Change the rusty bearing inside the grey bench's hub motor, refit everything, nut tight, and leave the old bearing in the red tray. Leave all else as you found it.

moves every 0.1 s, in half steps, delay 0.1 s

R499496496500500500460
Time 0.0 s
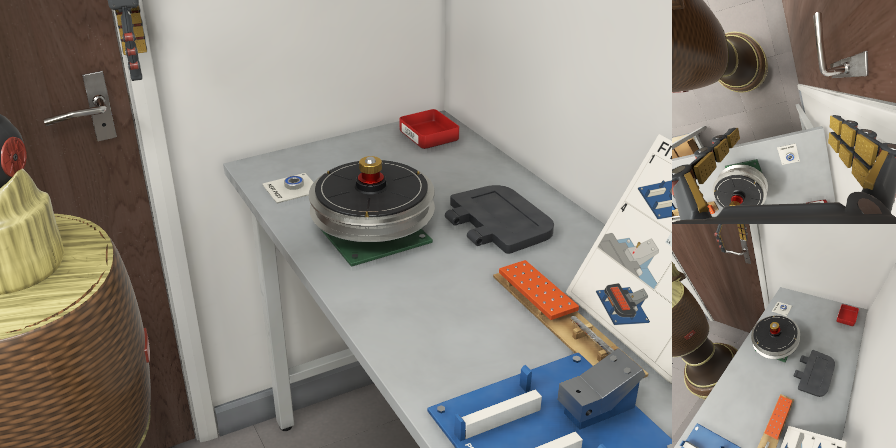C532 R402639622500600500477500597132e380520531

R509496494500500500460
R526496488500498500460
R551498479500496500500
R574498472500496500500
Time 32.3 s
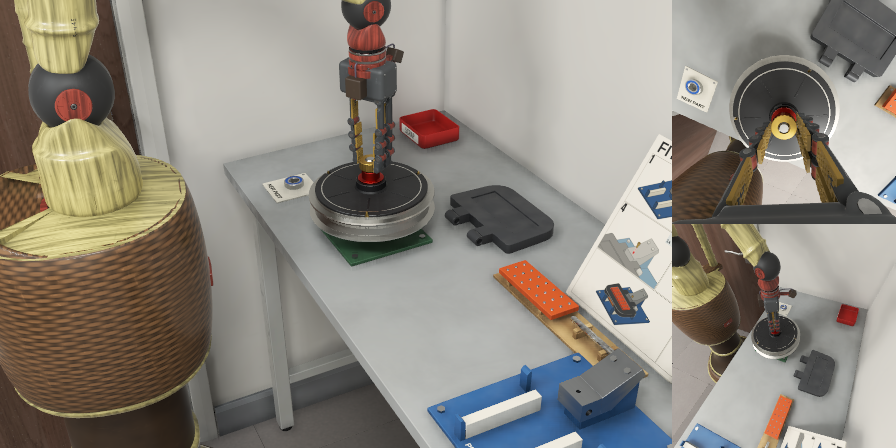C532 R509676592500600500587500450040e439532568

R500496498500392500500
R500496498502392500500
R500496498502392500500
R500496498500392500500
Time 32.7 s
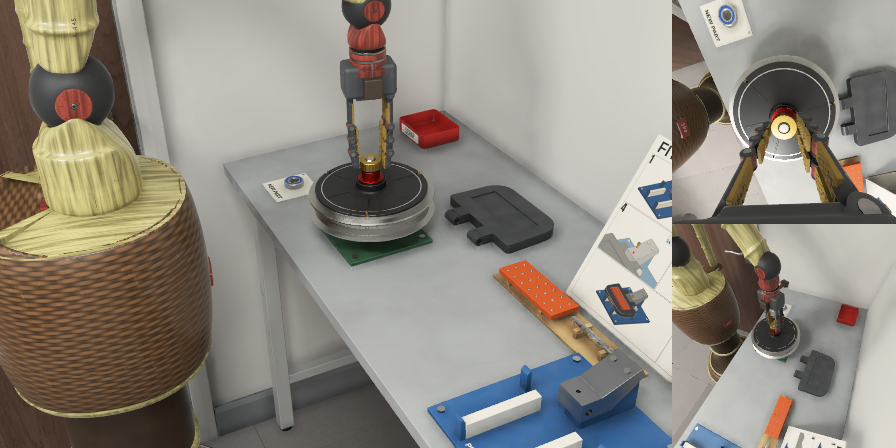C532 R510676592500600500596500528040e439532569

R498496498500392500500
R498496498500392500500
R498496498500392502500
R498496498500392502500
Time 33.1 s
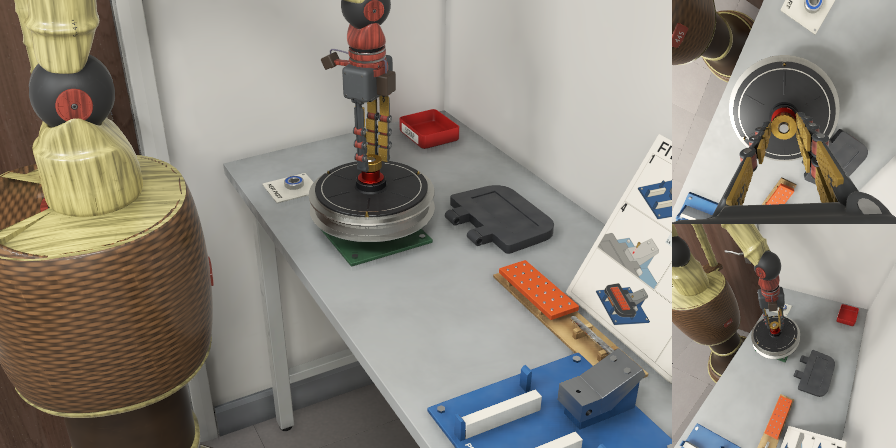C532 R510676592500600499545501589040e439532569

R498496498500392500500
R497496497500392500500
R497496497500392502500
R497496497500392502500
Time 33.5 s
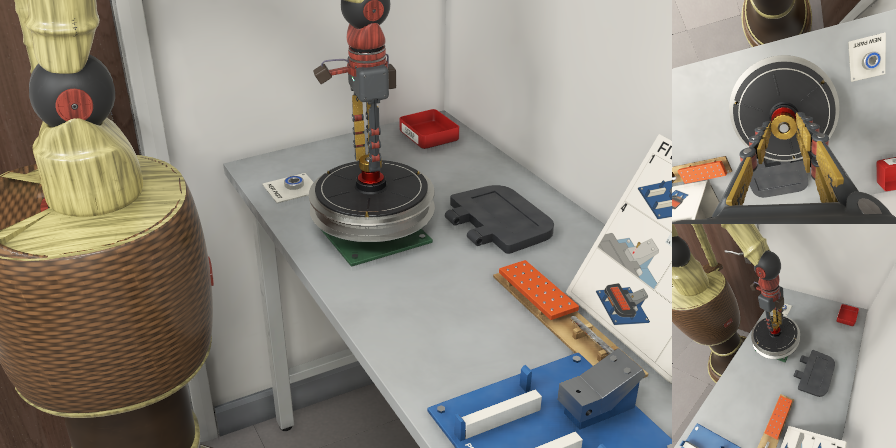C532 R510676592500600499467501594040e439532569

R497496497500392500500
R497496497502392500500
R497496497500392502500
R499496496500392500500
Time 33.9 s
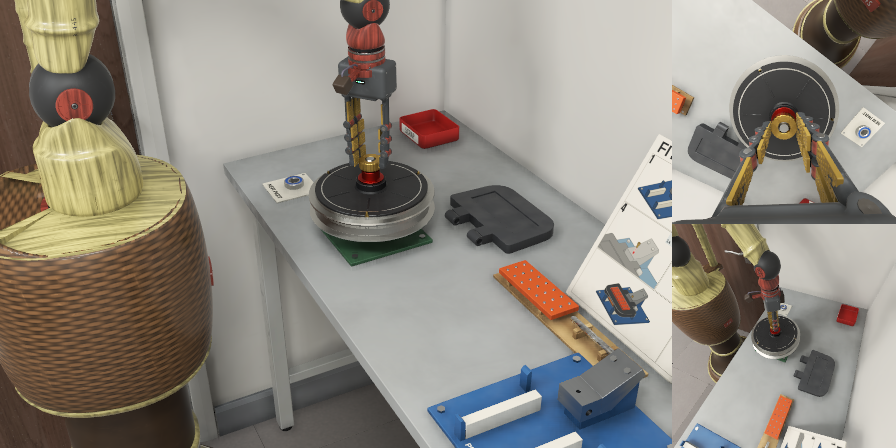C532 R510676592501600500409501541040e439532569

R499496496500392500500
R499496496500392502500
R499496496500392500500
R499496496500392500500
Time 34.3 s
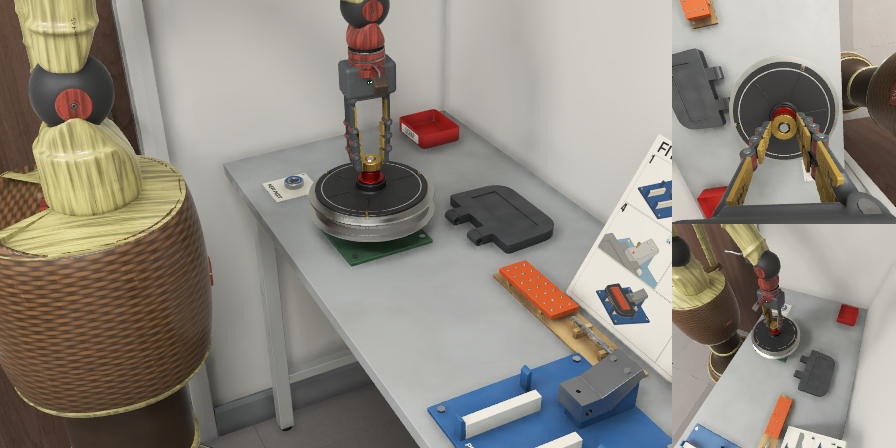C532 R509676592501600500408501461040e439532568

R499496496500392500500
R499496496500392500500
R499496496500394500500
R501496496500410500500
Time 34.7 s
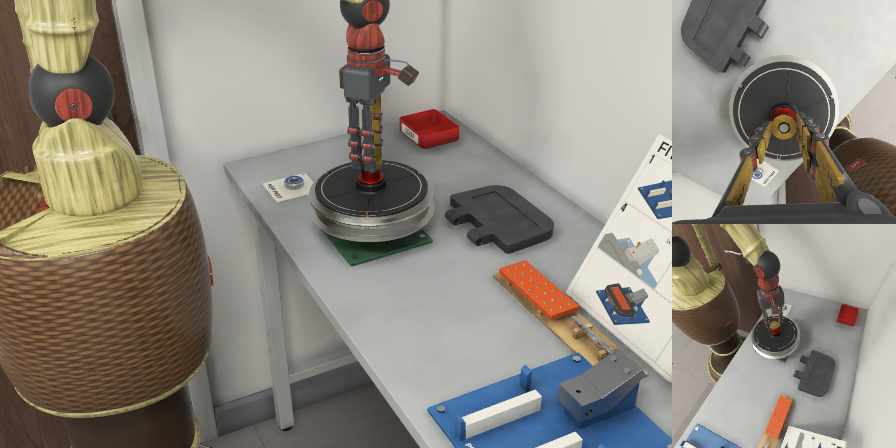C532 R509676592500600500464500407040e439532568

R501496496500430500510
R502496498500456500500
R502496498500476500500
hold
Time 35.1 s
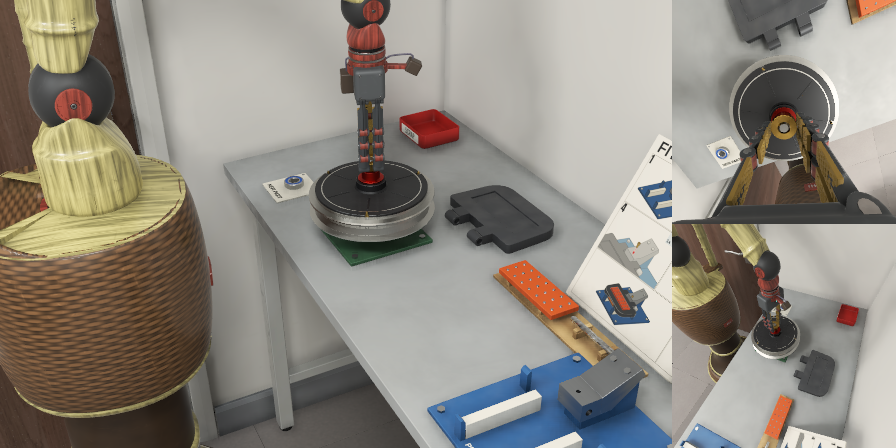C532 R509676592500600500509500400040e439532568

hold
hold
hold
hold
R497498497
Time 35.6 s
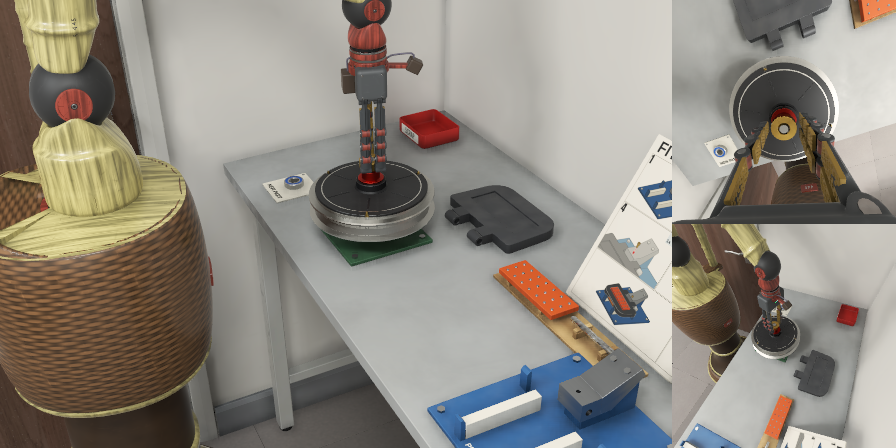C532 R510676592500600500511500401050e439532568

hold
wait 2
R498496498500530500500
R498496498500564500500
R498496498500588500500
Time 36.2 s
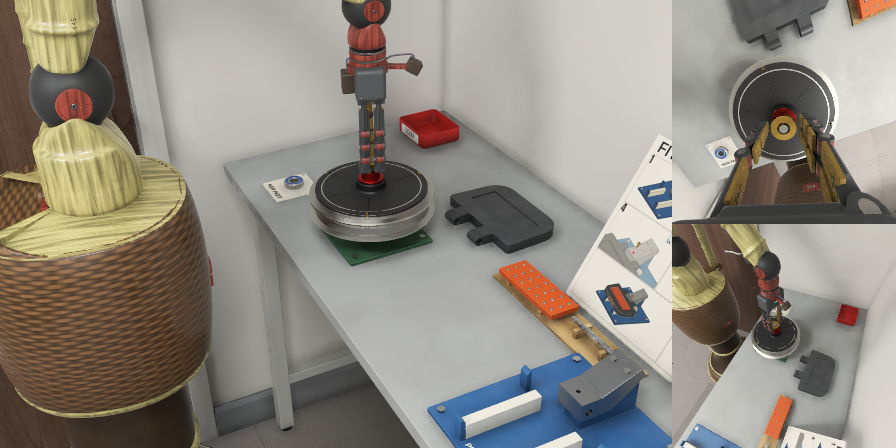C532 R510676592500600500503500400050e439532568

R500498498500602500500
R500498498500606500500
R499496496500608500500
R497496497500608500500
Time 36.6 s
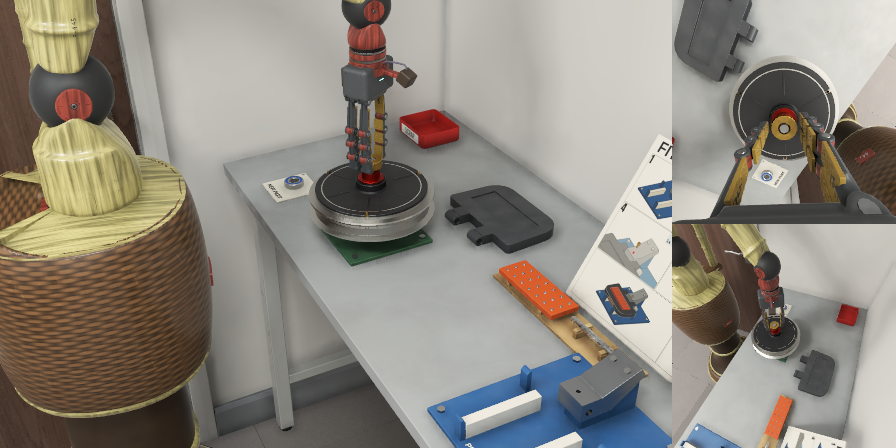C532 R510676592500600500436500423050e439532568

R498496498500608498500
R498498498498608500500
R500496498500606500500
R500498498500606500500
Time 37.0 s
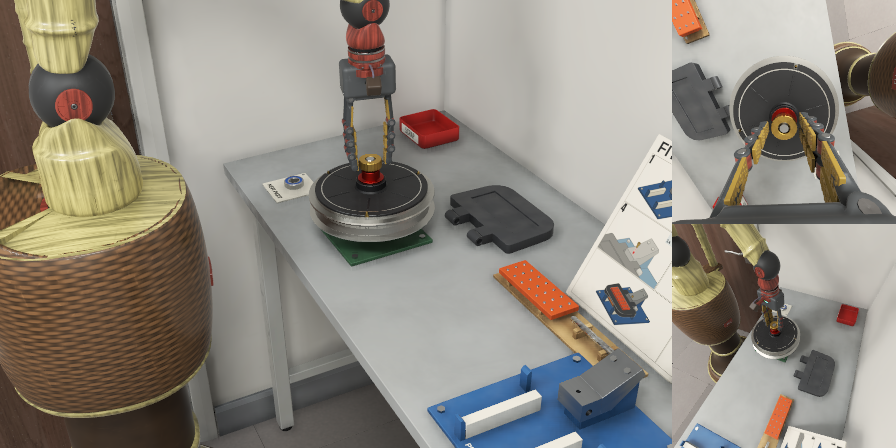C532 R509676592500600500400500494050e439532569

R497496497500608500500
R497496497500608500500
R500496498500608500500
R500498498500608500500
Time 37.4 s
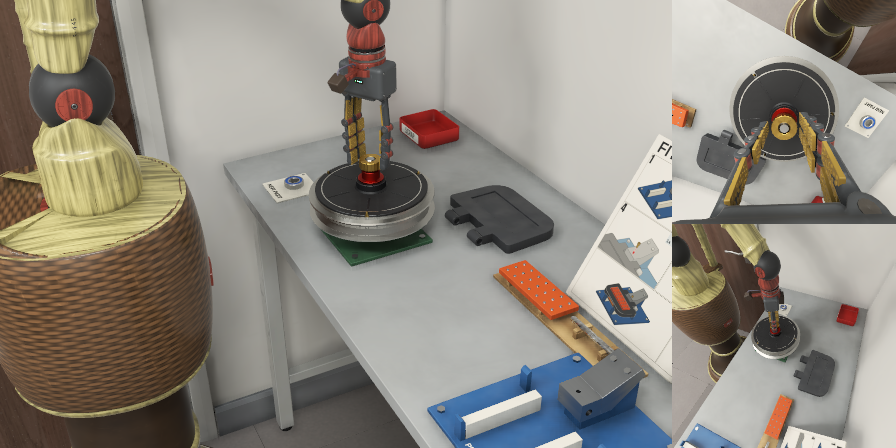C532 R510676592500600500427500568050e439532568

R500498498500608500500
R497498497500606500500
R497496497500606500500
R498496498500608500500
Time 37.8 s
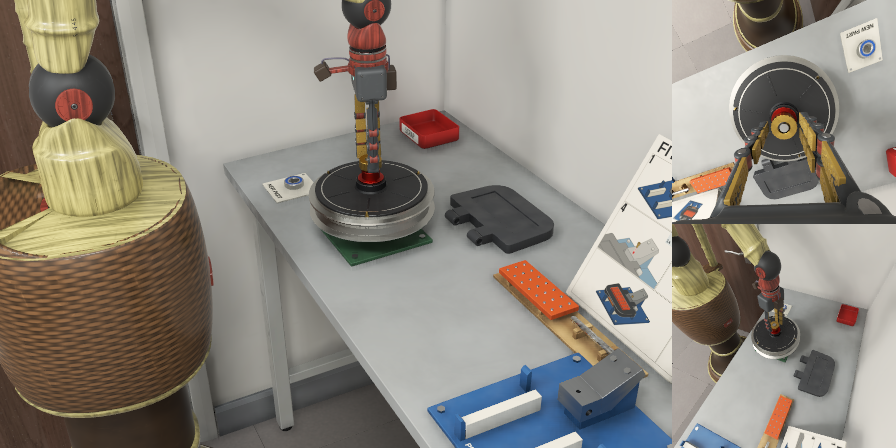C532 R510676592500600500499500600050e439532569

R498496498500608500500
R498498498500608500500
R497498497500608500500
R499496496500606500500
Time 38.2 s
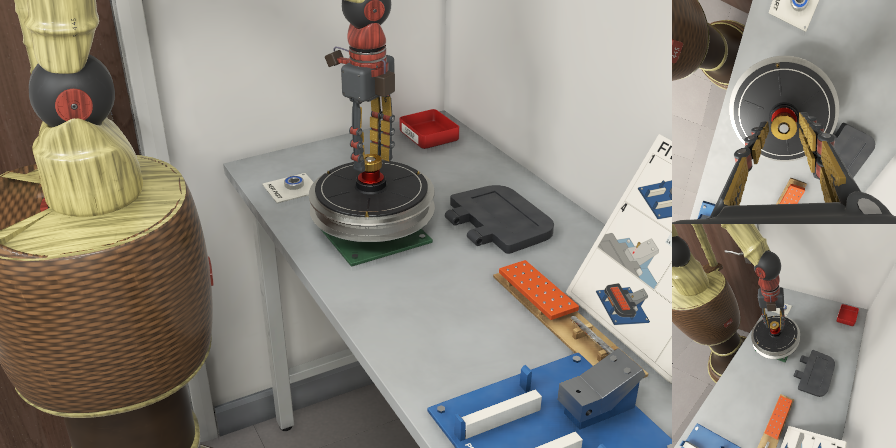C532 R510676592500600500572500570050e439532569

R500496498500606500500
R498496498500608500500
R498498498500608500500
R498498498500608500500
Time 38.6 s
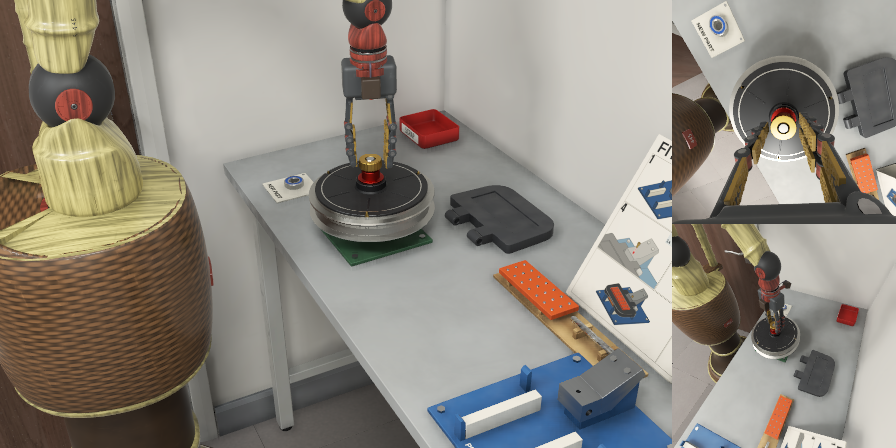C532 R510676592499600500600501496050e439532568

R497496497500604500500
R499496496500588500500
R500496498500570500460
R500498498500544500460
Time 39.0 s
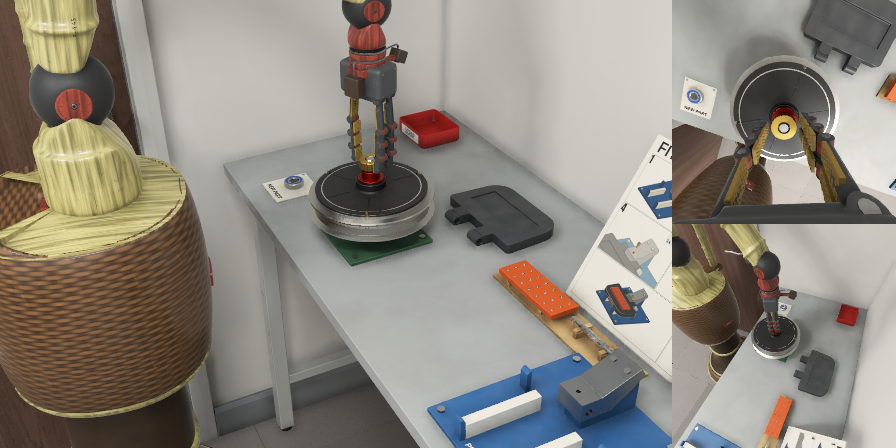C532 R510676592499600501570501429050e439532568

R498498498500522500460
R498496498500510500500
R498496498500498498460
R499496496500468498460
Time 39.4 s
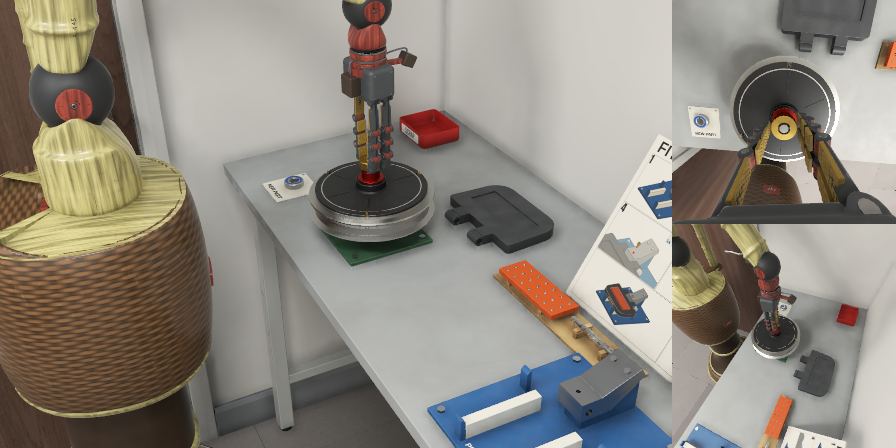C532 R510676592499600501552501415041e439532568

R499496496500436500500
R499496496500412500500
R499496496500398500500
R499496496500392500500
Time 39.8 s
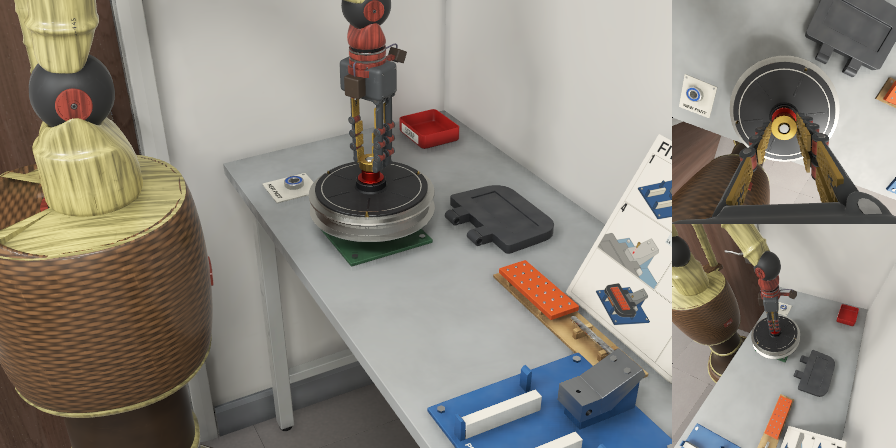C532 R509676592500600500582500443040e439532568

R499496496500392500500
R500496498500392500500
R500496498500390500500
R500496498500390500500
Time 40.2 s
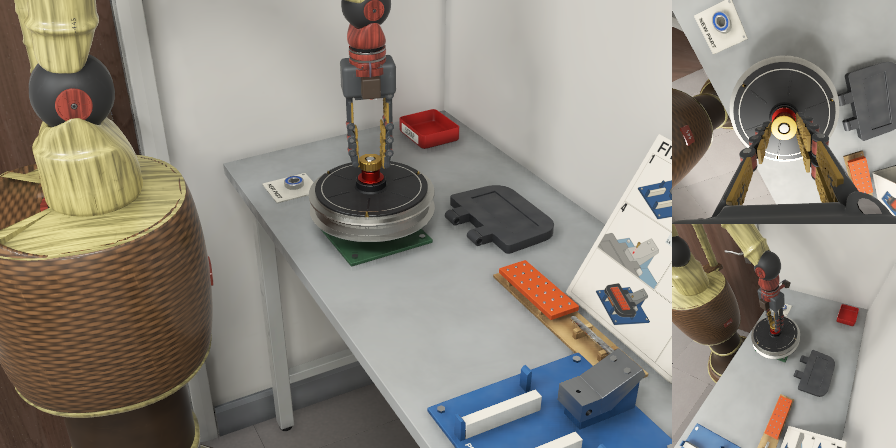C532 R509676592500600500598500521040e439532569

R500496498500392500500
R500496498500392502500
R500496498500392502500
R500496498500392500500
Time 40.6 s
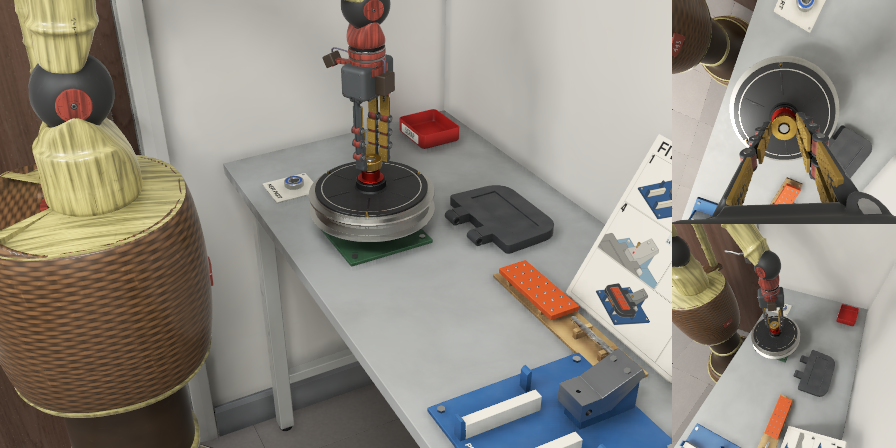C532 R509676592500600499552501586040e439532569

R500496498500390500500
R500496498500390500500
R500496498502392500500
R500496498502392500500
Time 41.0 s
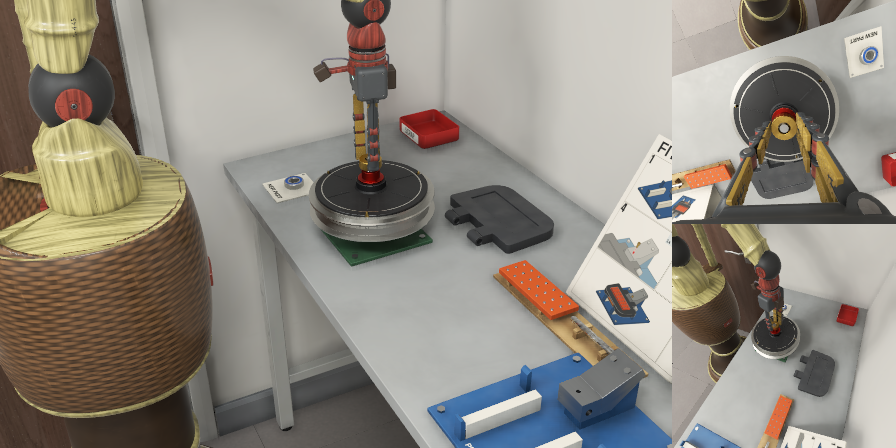C532 R510676592500600499473501596040e439532569

R500496498500392500500
R500496498500392500500
R500496498502392500500
R499496496502390500500
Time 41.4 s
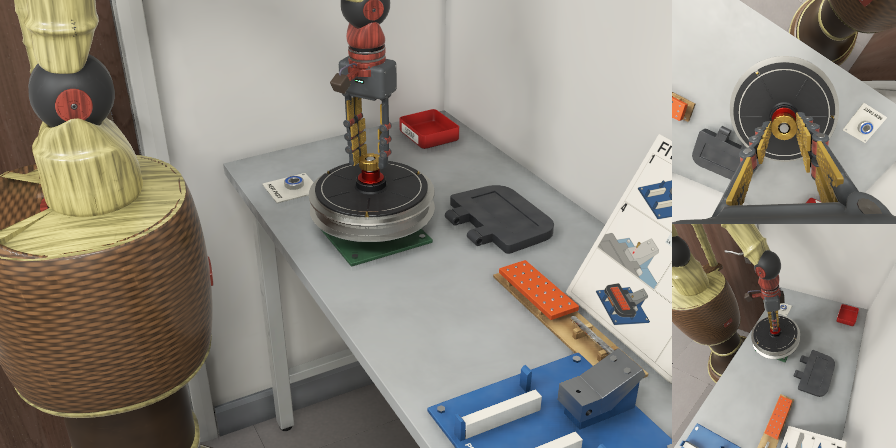C532 R510676592500600499411501546040e439532569

R499496496500390500500
R499496496500392500500
R498496498500392500500
R498494498500392500500
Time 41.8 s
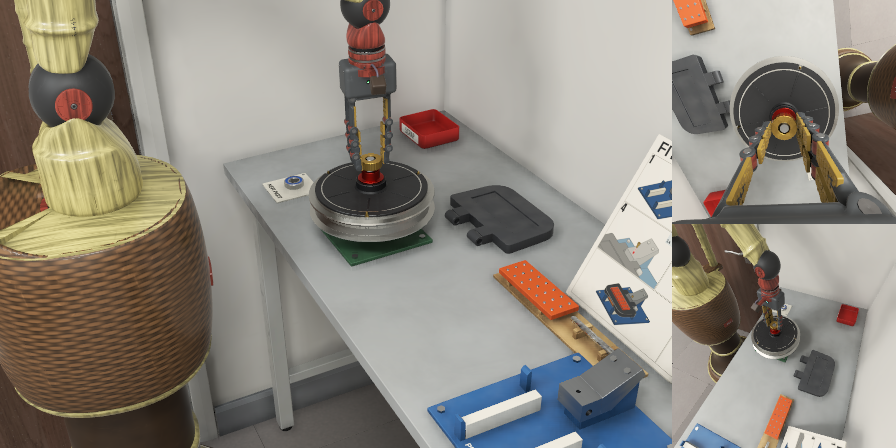C532 R510675592500600500406500467040e439532568

R497494497500392500500
R497494497500392500500
R500496498500394500500
R500496498500408500500
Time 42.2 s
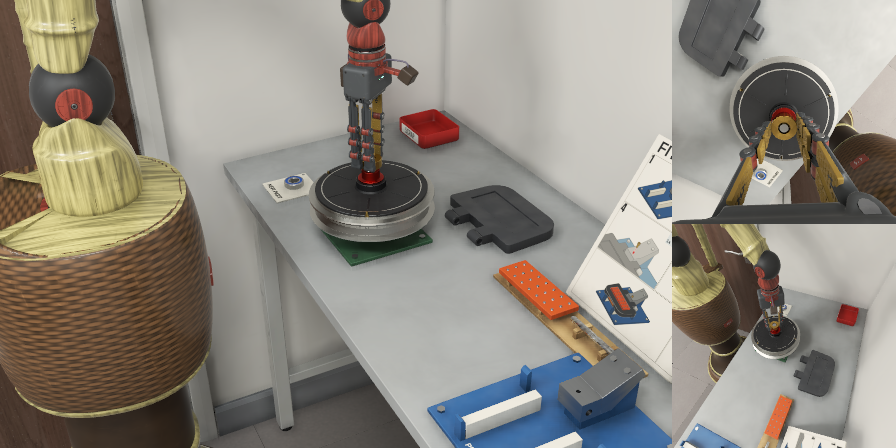C532 R510675592500600500460500409040e439531568

R499494496502430500500
R497488497502462500500
R497484497500488500500
hold
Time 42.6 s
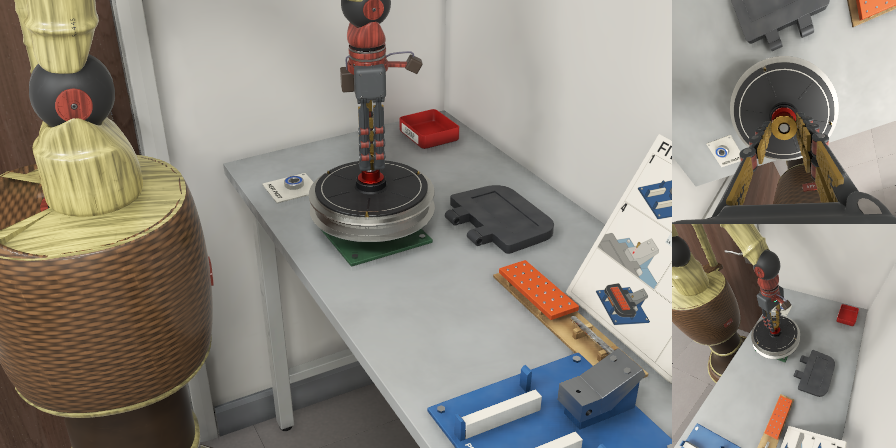C532 R510675592500600501511501401040e438531568

R500494498
hold
hold
R498482498
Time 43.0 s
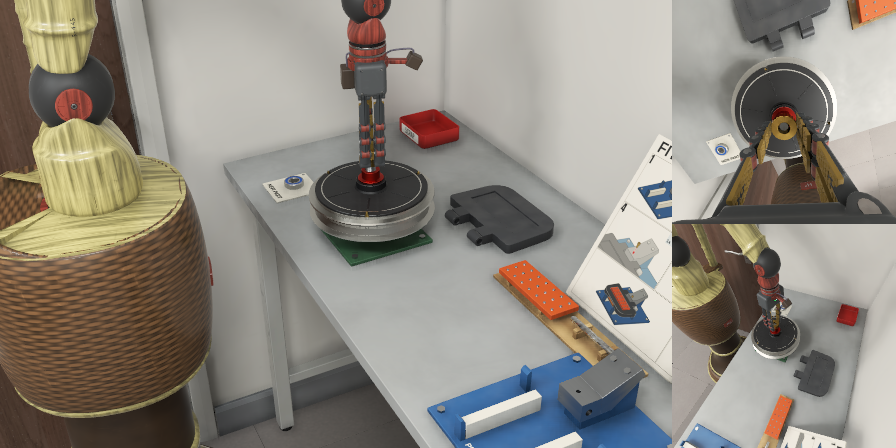C532 R510673592500600500511500401040e438531568

R498466498
R495448507500508500500
R492442522500520500500
R487452554500530500500
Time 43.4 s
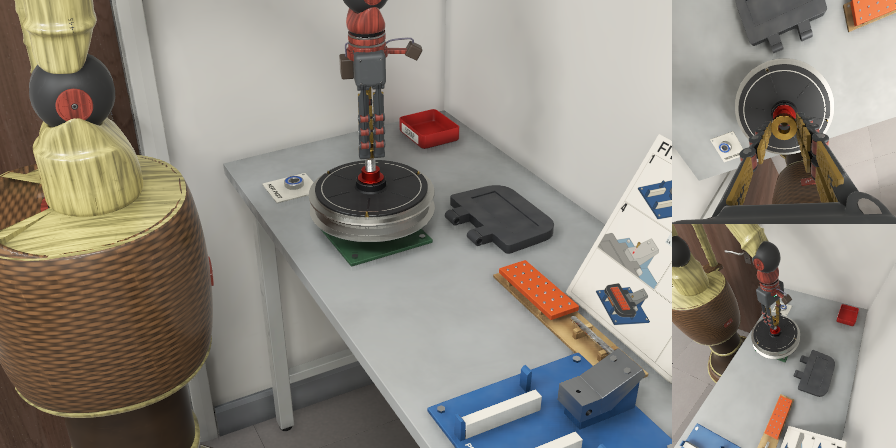C532 R509668593500600500509500400040e434529567

R481472582500536500500
R476488599500538500500
R477496601502538502500
R476502597502538502500
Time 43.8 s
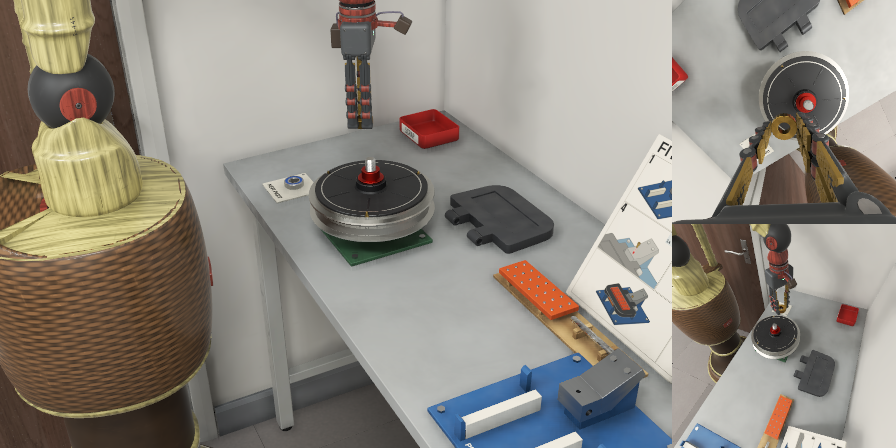C532 R506661609501600499483499401040e431527572

R477510593502538500500
R479534584502538500500
R481558572502540500500
R486580550502540500500
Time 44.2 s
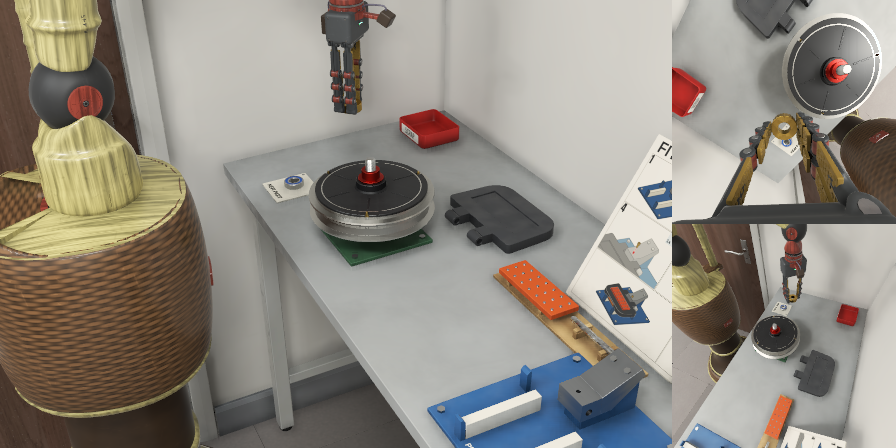C532 R501665630500600499456499410040e433530582

R492592530502538500500
R495600513502538500500
R497600503502538500500
R495602497502538500500
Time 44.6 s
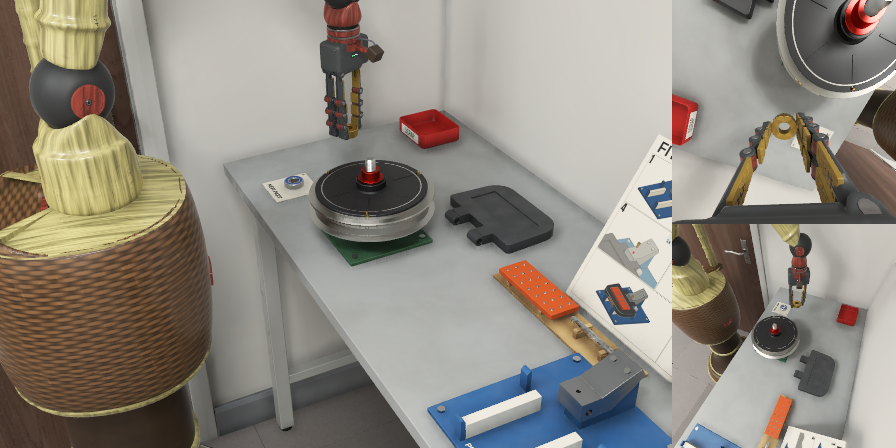C532 R499684639500600499432499427040e441540592

R499598496502540498500
R499582494502540498500
R499562494502538498500
R499540496502532500500
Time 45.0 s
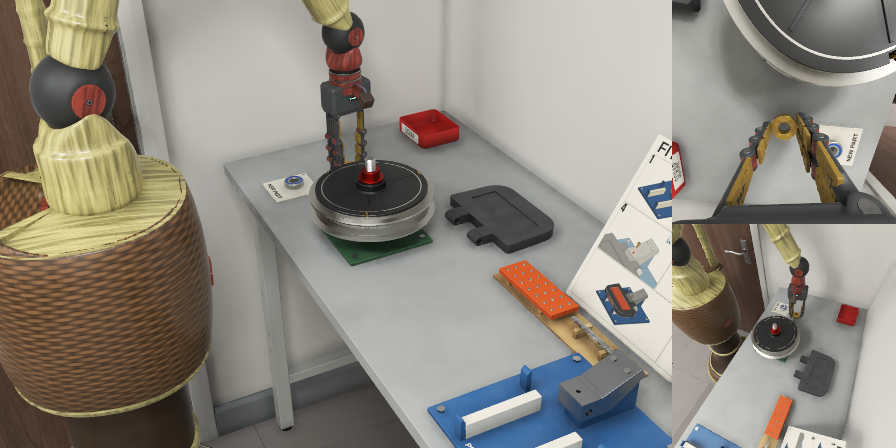C532 R499706639500600500413500450040e450551599

R497524497500524500513
R497510497500514500500
R497502497
R499500496
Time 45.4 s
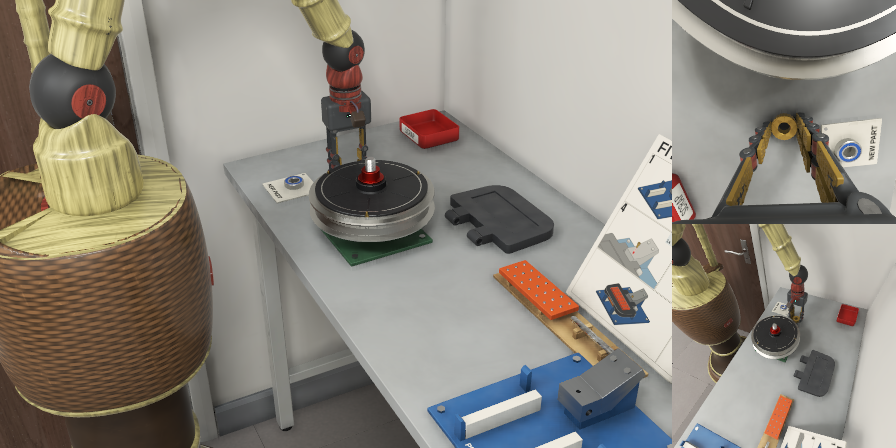C532 R499712639500600500406500467040e452556601

hold
hold
hold
hold
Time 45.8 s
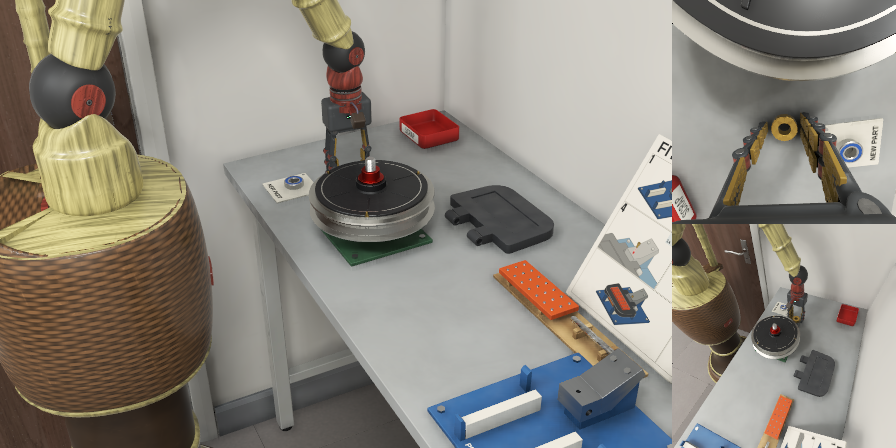C532 R499713639500600500406500467053e453556601

hold
R498482498
R498462498
R500434498
R497412497500500500497
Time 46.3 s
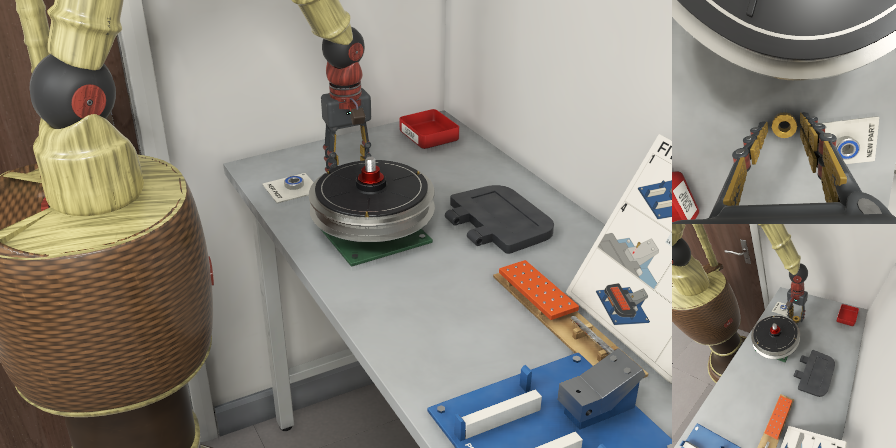C532 R499709639500600500406500467053e451554600

R500396498
R499392496
R502392489498508500500
R506394478498518502500
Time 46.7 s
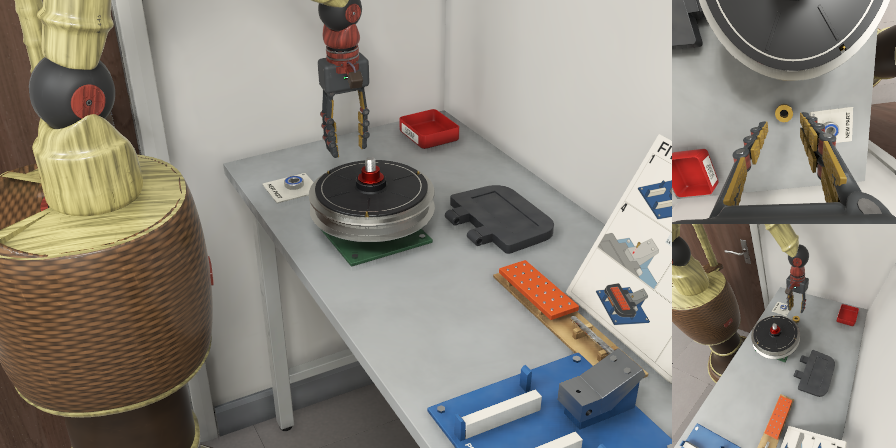C532 R499689638501600501406501467050e442542593

R508402459500528502500
R514412440500534500500
R517438417498536500500
R520464402498536500500
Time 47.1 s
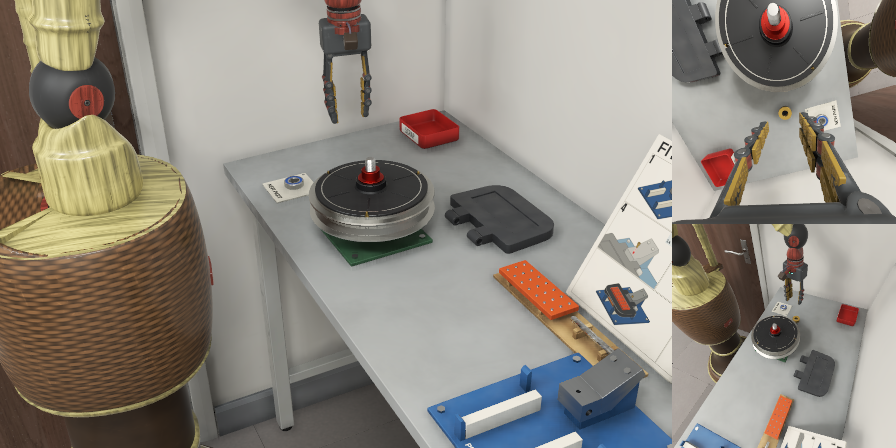C532 R501668630501600501401501485050e434531583

R520486395498536502500
R522494393500536500500
R522504395498536500500
R520512402498538500500
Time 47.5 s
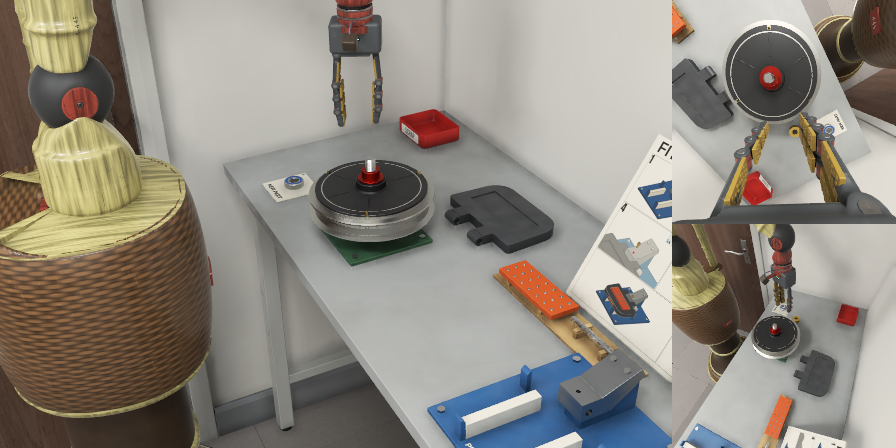C532 R506664609500600501401500512050e432528572

R514532423498536500500
R509548447498536498500
R502558473498536498500
R498556492498534500500
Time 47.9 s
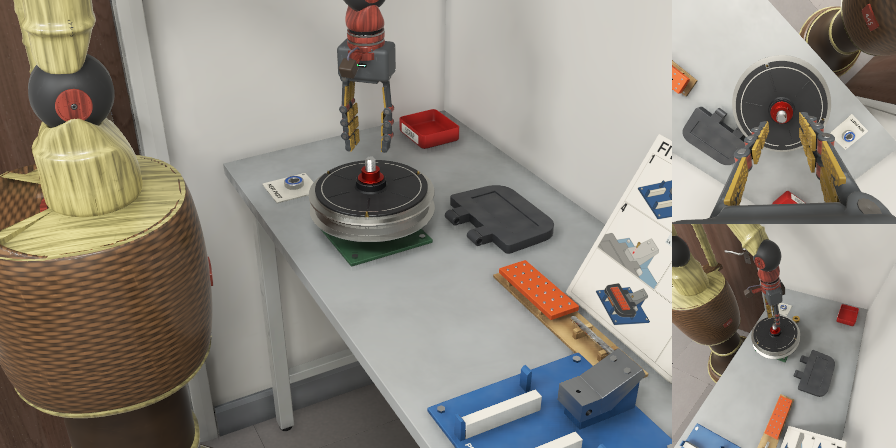C532 R509670593500600501408500539050e436530568

R498544498498530500500
R500526498500524498460
R497512497500512498460
R497502497500504500460
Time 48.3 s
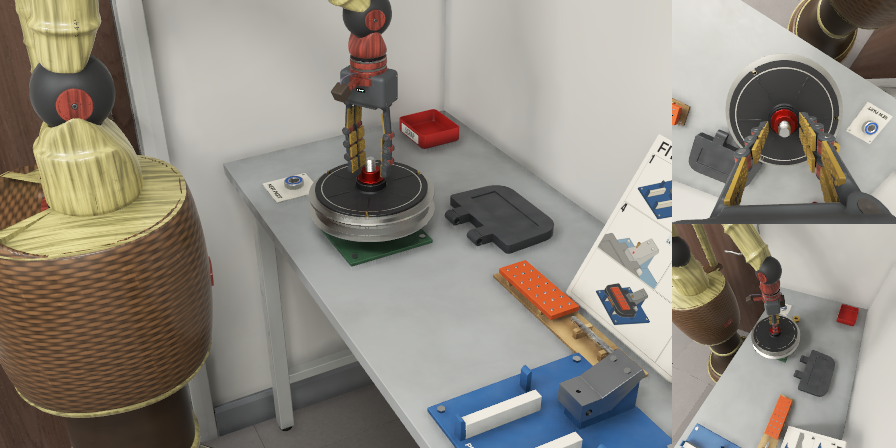C532 R510680592500600500419500558050e442534569

hold
R500498498
R500498498500500500460
R500498498500500500464
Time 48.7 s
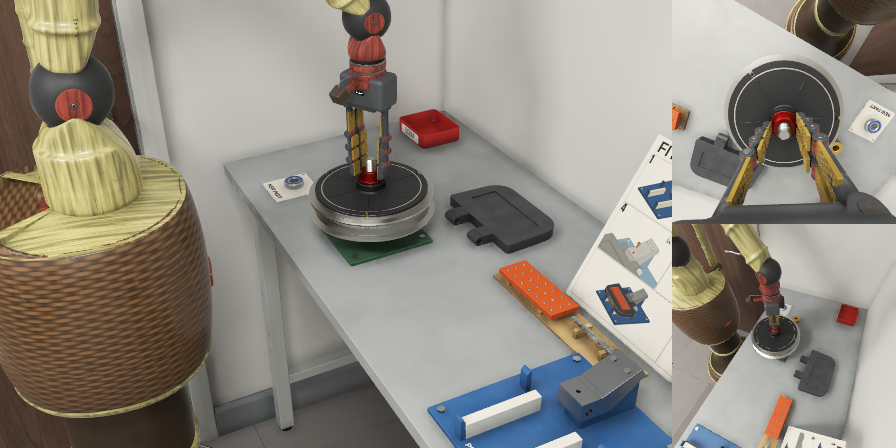C532 R510681592500600499420500560036e442534570

Re509496502
hold
hold
R497482497
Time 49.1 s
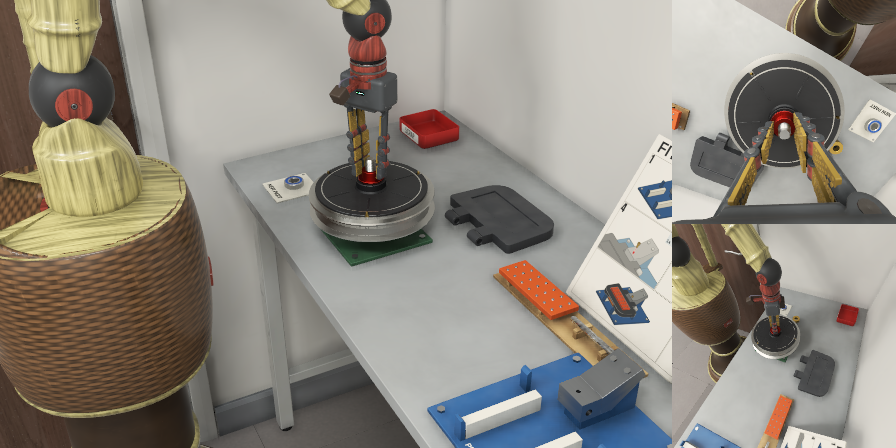C532 R510681592500600499420500560032e443534570

R497466497
R498446498
R498434498
R500428498
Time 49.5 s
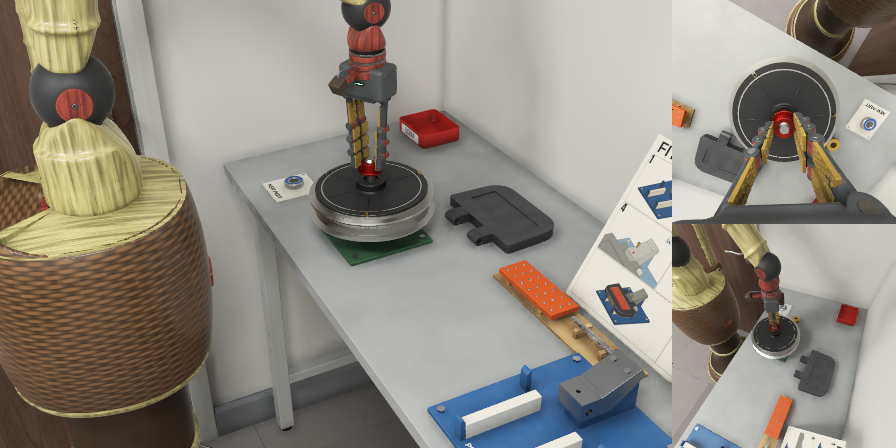C532 R510675592500600499420500560031e439531569

R499430504
R500442537500500500500
R500458574
R498476595
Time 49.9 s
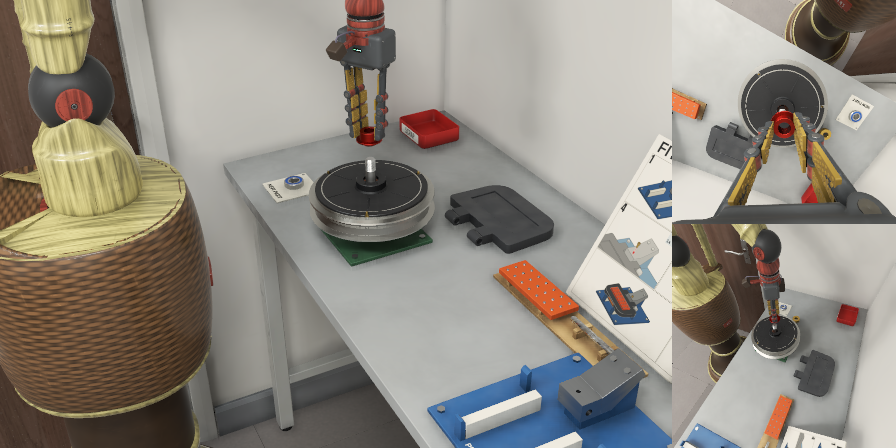C532 R509661595500600500420501560031e432526567

R497490601
R498496603
R497498601
R497498601
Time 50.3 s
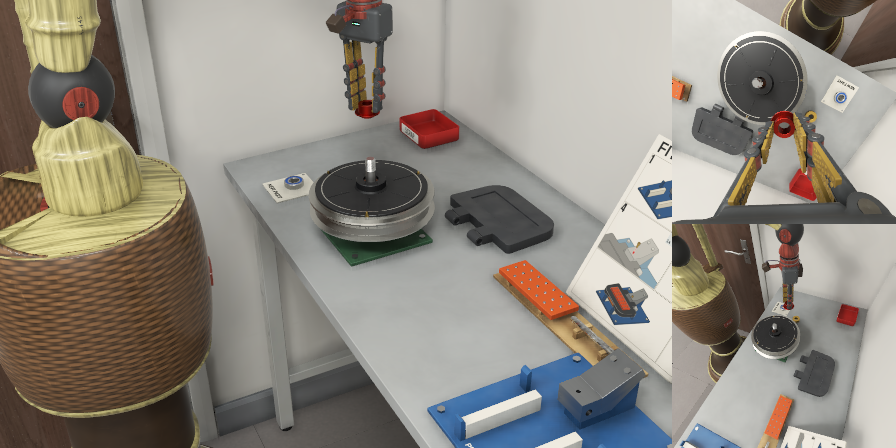C532 R509658617500600498420501560031e434528576

R497498601
R497502601
R497510601
R497532591
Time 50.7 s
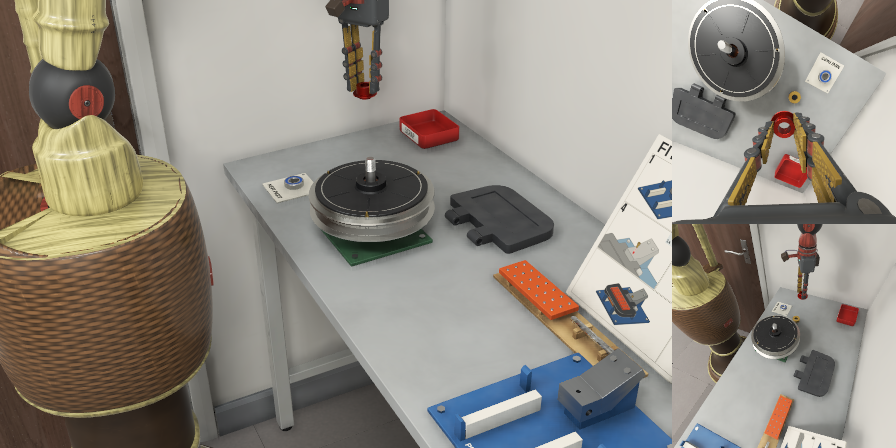C532 R509659640500600499420501560031e437533587

R498556576
R499580553
R499592533
R497600515
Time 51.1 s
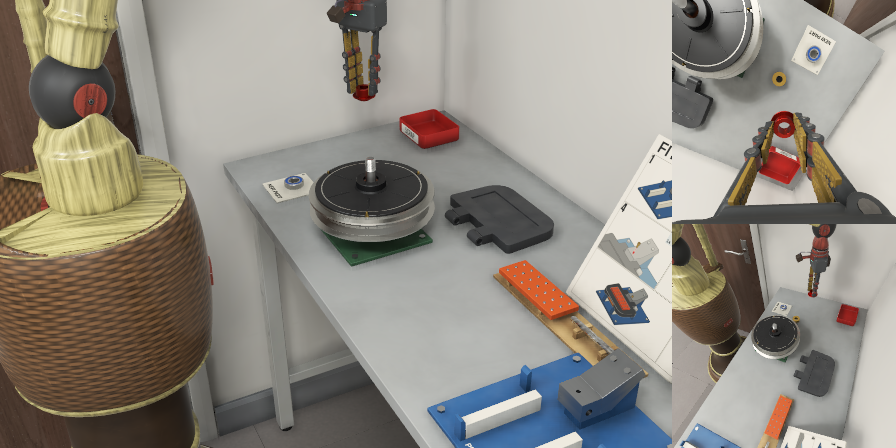C532 R508670658500600498420501560031e443542599

R498600502
R497604497
R499600494
R499584494
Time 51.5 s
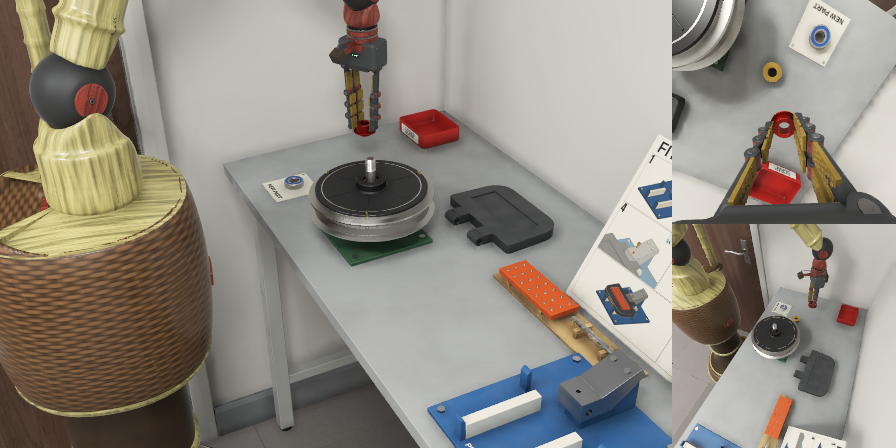C532 R508693660500600499420500560031e450553607

R499564494
R499540494
R499524494502500500516
R500510498
